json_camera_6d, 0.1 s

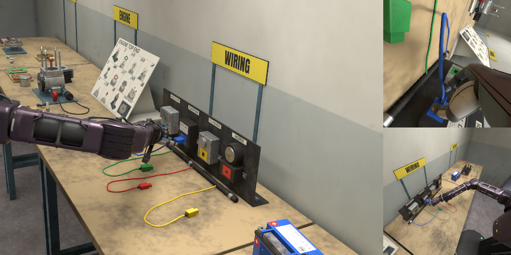R -64 43 1524, 75 25 61, -54 -30 79, 17, tips 18 18 104, 13 59 105, 6 37 55, -9 35 49, -19 34 44. Base. Camera 1468, 6 -93 -37
{"arm": {"position": [-0.064, 0.043, 1.524], "rotation": [-0.381, 0.920, 0.094, -0.539, -0.304, 0.785], "gripper": 0.017, "thumb": [0.018, 0.018, 0.104], "index": [0.013, 0.059, 0.105], "middle": [0.006, 0.037, 0.055], "ring": [-0.009, 0.035, 0.049], "little": [-0.019, 0.034, 0.044]}, "base": [0.000, 0.000, 0.000]}

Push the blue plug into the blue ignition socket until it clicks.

{"arm": {"position": [-0.068, 0.045, 1.521], "rotation": [-0.317, 0.928, 0.195, -0.513, -0.341, 0.788], "gripper": 0.018, "thumb": [0.014, 0.017, 0.104], "index": [0.013, 0.060, 0.105], "middle": [0.006, 0.037, 0.060], "ring": [-0.009, 0.035, 0.051], "little": [-0.018, 0.033, 0.048]}, "base": [0.000, 0.000, 0.000]}
